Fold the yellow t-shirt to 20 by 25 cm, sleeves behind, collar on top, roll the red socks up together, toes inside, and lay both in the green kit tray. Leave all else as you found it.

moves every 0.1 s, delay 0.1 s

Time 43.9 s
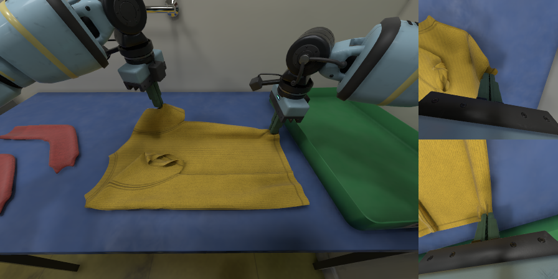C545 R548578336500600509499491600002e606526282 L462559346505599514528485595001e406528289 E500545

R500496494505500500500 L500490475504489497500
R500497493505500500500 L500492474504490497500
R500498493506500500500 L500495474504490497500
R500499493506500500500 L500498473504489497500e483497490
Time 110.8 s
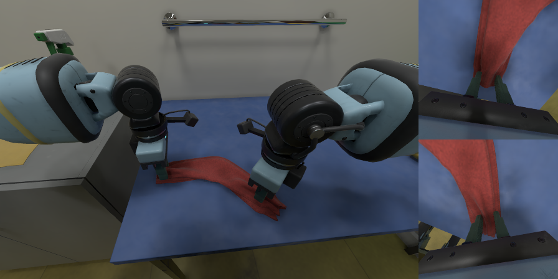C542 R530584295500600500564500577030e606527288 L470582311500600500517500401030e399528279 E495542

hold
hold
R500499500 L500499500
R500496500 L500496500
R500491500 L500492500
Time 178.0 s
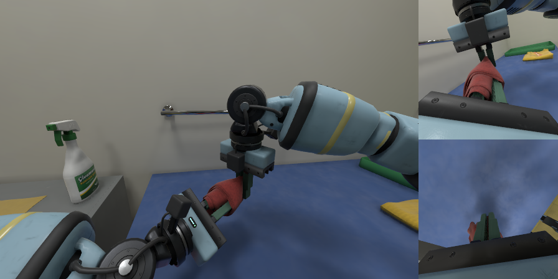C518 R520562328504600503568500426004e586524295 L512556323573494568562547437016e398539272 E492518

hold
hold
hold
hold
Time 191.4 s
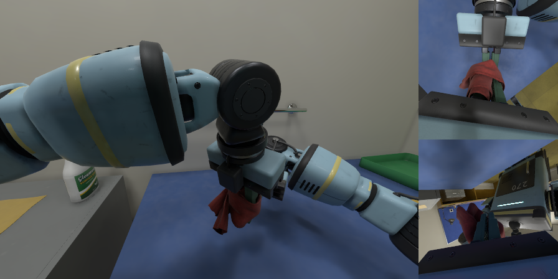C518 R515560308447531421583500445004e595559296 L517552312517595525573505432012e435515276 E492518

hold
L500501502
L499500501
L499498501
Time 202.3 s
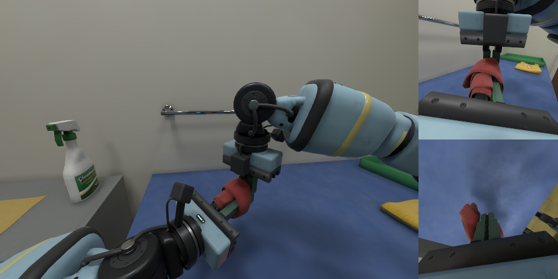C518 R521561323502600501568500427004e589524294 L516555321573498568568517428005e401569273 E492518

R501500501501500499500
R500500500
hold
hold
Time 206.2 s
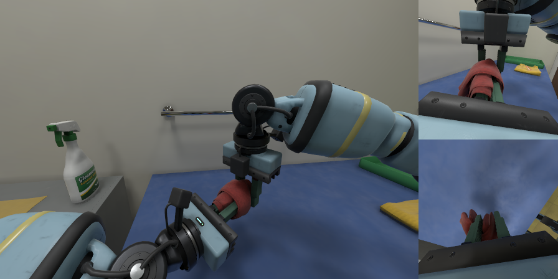C518 R521562324504600504568500427027e589524294 L516556321573495568567518428005e402539274 E492518

R509495507 L500497500502500498500
R511493509500500500504 L500496500502500498500
R511491510 L500496500502500498500
R509490509500499500506 L500496500502500498500
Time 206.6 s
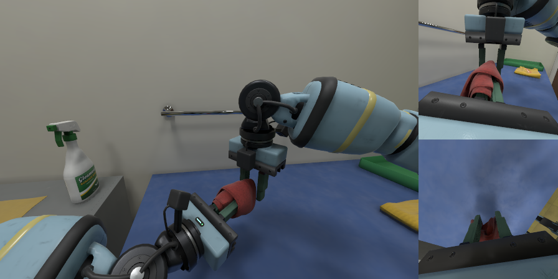C518 R525560327504600504568500427031e590524293 L516554321573491567568518429005e402541275 E492518

R504489507500497500500 L500495500502500498500
R500486504500494500508 L500494500502500497500
R497483503500491500500 L499494500502500497500
R496480502501490500508 L499494500502500498500
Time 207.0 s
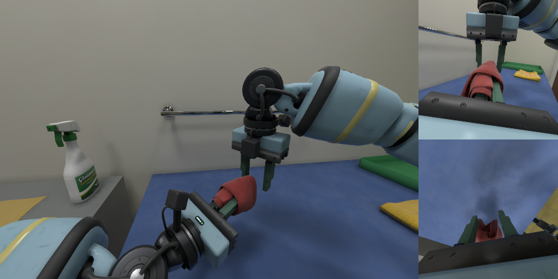C518 R527554330504600504573500431045e590523293 L516552321573486567569517429005e402543275 E492518

R495478502500489500500 L500494500502500498500
R495477501500489500509 L500495500502500497500
R494478501500489500500 L500497500502500497500
R494480501500489500508 L500498500502500498500
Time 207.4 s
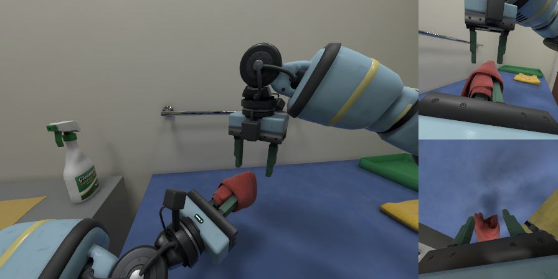C518 R525545331503600504583500444062e585519293 L516550321572481567569517430005e401545275 E492518

R495485500500489500500
R496490500501488500505
R497494499502485500500
R498497499502483499504
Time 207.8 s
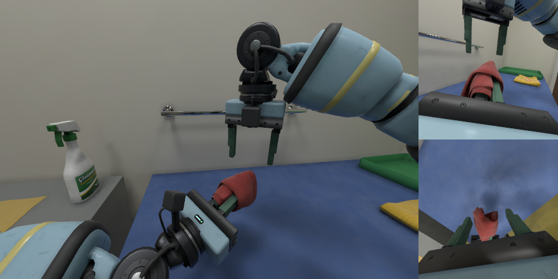C518 R523539331502600505591500460075e582516292 L516549321572480566569517430005e401546275 E492518

R498498499502482499500
R497498499502482499505
R497498500502482500500
R497498500502483500504 L500499499
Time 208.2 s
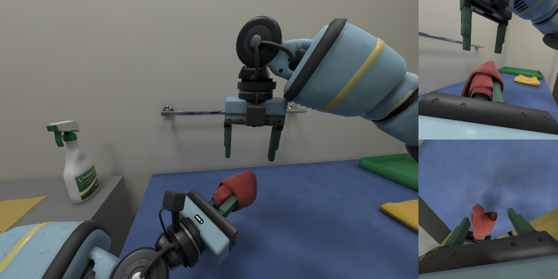C518 R522538331501600509599500485084e582516292 L516550321572480566569517430005e401546275 E492518

R498499499502483499500
R498499498502483499504
R498499499502483500500
R498499499502483500504
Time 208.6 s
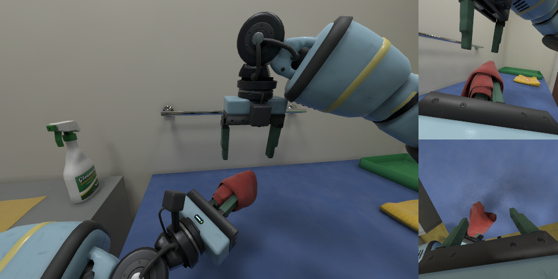C518 R521537330499599512599499511092e582517293 L516549321572480566569517430005e401546275 E492518

R498499499502484500500
R497499499502484500504
R498499499502485499500
R498500499501485499504
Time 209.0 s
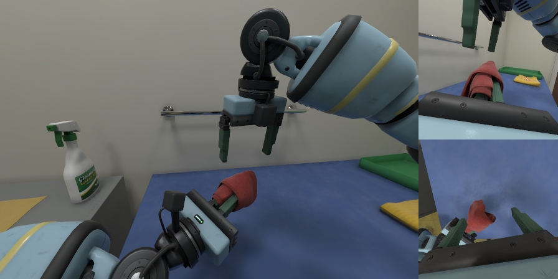C518 R520537330496599514594498535100e583518293 L516549321572480566569517430005e401546275 E492518

R498500498501486500500
R499500498502486500503e504499498
R499499498502487499500
R499499499501487499503 L500500500
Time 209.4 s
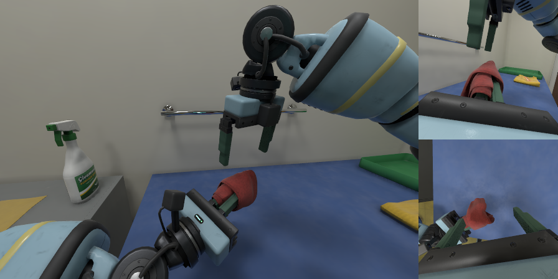C518 R519536329494599516584496554107e584517292 L516549321572480566569517430005e401546275 E492518

R498499499501488500500
R499501499501490500500
R500500499501494500500
hold
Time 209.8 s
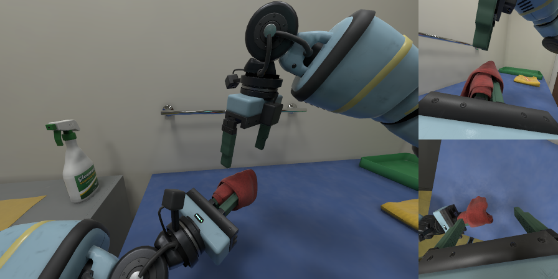C518 R518536328492598516574495567110e585518292 L516548321572480566569517430005e401546275 E492518

hold
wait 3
L500500500495501494500
L500500500488503488500e499511500
L500500500481505483500
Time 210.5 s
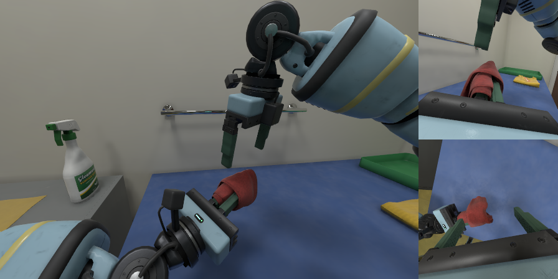C518 R519535328492598516574495568110e585518292 L516548321572479567569513429005e401547275 E492518

L500499500476507478500
L500500500471508473500
L500500501468509470500
L500500500467509469500e501535496
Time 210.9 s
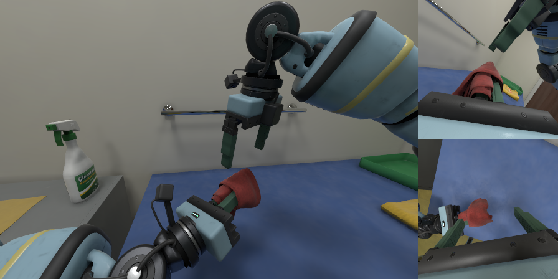C518 R518536328492598516574495568110e585518292 L516549321572479567559466427005e400557274 E492518

L500500500466509469500
L500500499466510469500
L500500500467509469500
L500500500468508470500
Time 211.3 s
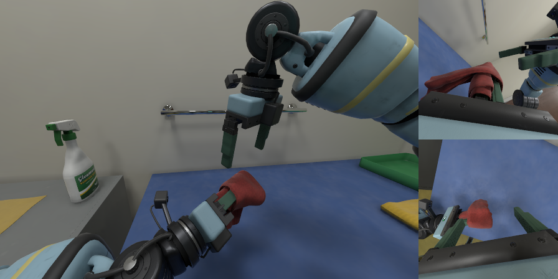C518 R519536328492598516574495568110e585518292 L516549321572480567521415452005e402572272 E492518

L501500500470508472500e509529493
L500500499474508475500
L500500500478506479500
L500500500484504485500
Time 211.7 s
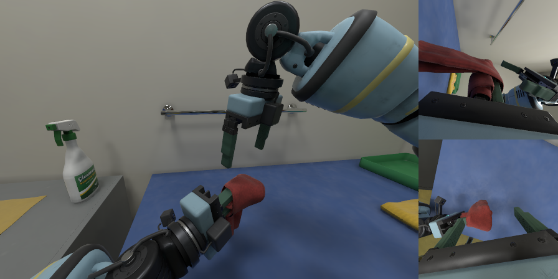C518 R518536328492598516574495568110e585518292 L516549321572480567478403494005e405585269 E492518

L500500500490503491500
hold
L500500500502500502500
L500500500508498507500
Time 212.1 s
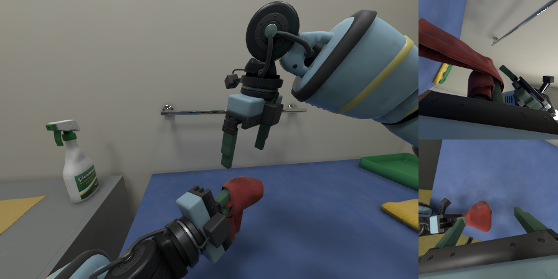C518 R519536328492598516574495568110e585518292 L516549321572480567463408512005e407590268 E492518

L500500500512496511500
L500500500517495515500
L500500500521494519500
L500500500523494521500
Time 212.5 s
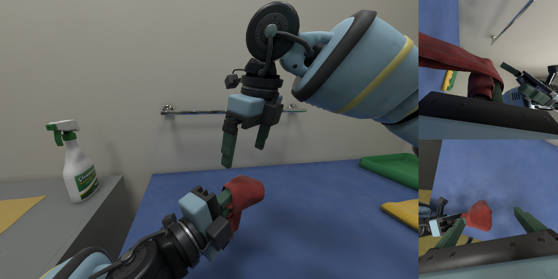C518 R519536328492598516574495568110e585518292 L516549321571480567478403494005e406586269 E492518

L500500500524493523500
L500500501525493524500e492470507
L500500500526493524500
L500500500527493525500
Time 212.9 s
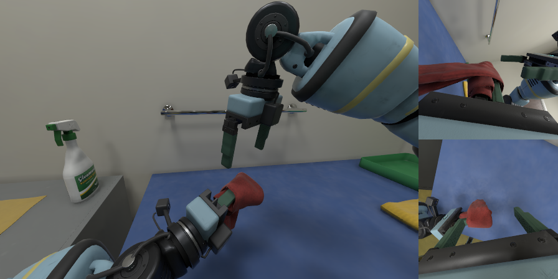C518 R519536328492598516574495568110e585518292 L516549321571480567513410459005e402575272 E492518

L500500500527492525500
L499499500527492525500e497469505
L500500500527493524500
L500500500525493523500
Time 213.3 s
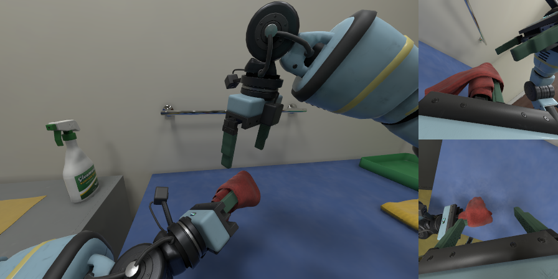C518 R519535328492598516574495567110e585518292 L516548321571479567548444432005e401563274 E492518

L500500500523493522500e500471502
L500500500521494520500
L500500500519495517500
R500501500 L500501500515496514500
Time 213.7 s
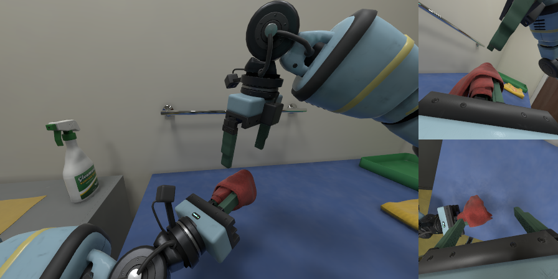C518 R518536328492598516574495568110e585518292 L516548321571479567566489426005e401552275 E492518

L500500500512497512500
L500500500508498508500
L500500500505499504500
L500500500502499502500
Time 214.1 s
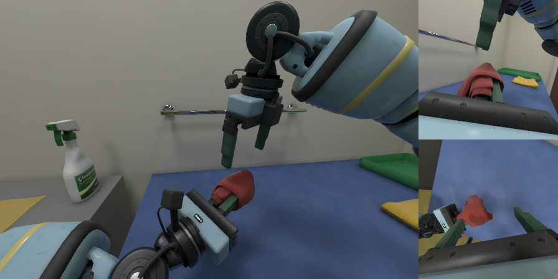C518 R518536328492598516574495568110e585518292 L516549321572479566569514429005e401547275 E492518

hold
hold
hold
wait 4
R498500497 L500501500
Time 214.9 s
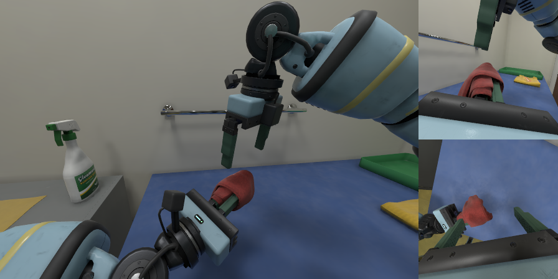C518 R519536328492598516574495568110e585518292 L516549321572479567570517430005e401546275 E492518

R497501494 L500502500500500501500
R496501492501500499500 L500503500499500501500
R496501491 L500504500499500501500
R495502491501500499500 L500505500499500501500
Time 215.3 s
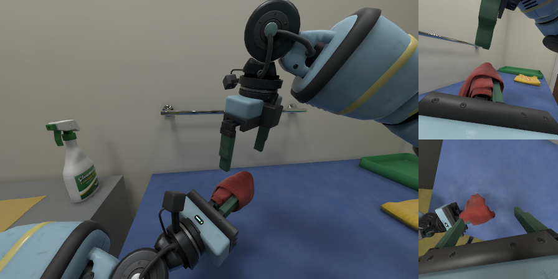C518 R517536326493598517574494567110e585518292 L516550321572480567570517430005e401546275 E492518

R494503490501500499500 L500505500499501502500e501494500
R494504490501500498500 L500504500498501502500e499493499
R495504491501500498500 L500503500498500502500
R495504492501500499500 L500503500498500502500
